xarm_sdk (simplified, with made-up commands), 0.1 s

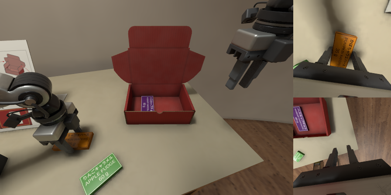R 327 -288 205, 1 0 -100, 0 -100 0, 30. L 355 191 15, 0 0 -100, 99 -12 0, 60. Base. Head -10 42. Camera 122 -14 377, 73 -13 -67, -17 -99 0
right.set_servo_cartesian([326.7, -288.4, 204.9, 179.8, -0.4, -0.1])
right.set_gripper_position(231)
left.set_servo_cartesian([355.0, 191.5, 15.1, -179.7, -0.1, 83.3])
left.set_gripper_position(461)
base.move(0.0, 0.0, 0.0)
head.move(-9.7, 41.9)

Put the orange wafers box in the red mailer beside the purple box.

left.set_servo_cartesian([354.9, 191.4, 15.1, -179.7, -0.1, 83.3])
left.set_gripper_position(426)
base.move(0.1, 0.0, 0.0)
